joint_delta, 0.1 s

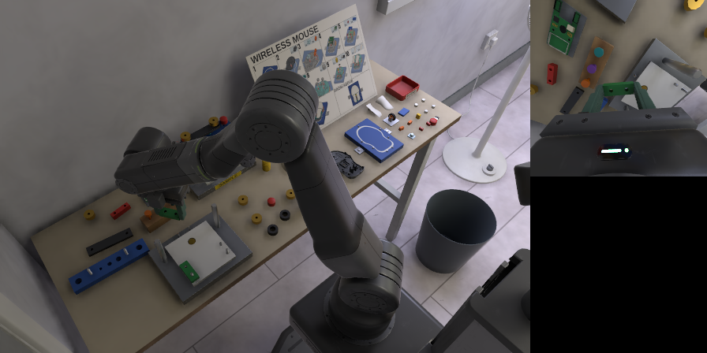R joints -35 34 86 0 60 89, 497 229 89, 1 0 -100, -80 -60 -1, 53. Torso joints 365. Base. Camera -125 396 945, 51 -38 -77, -62 -79 -2

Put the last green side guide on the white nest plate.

R485432608504463668490 B500500500
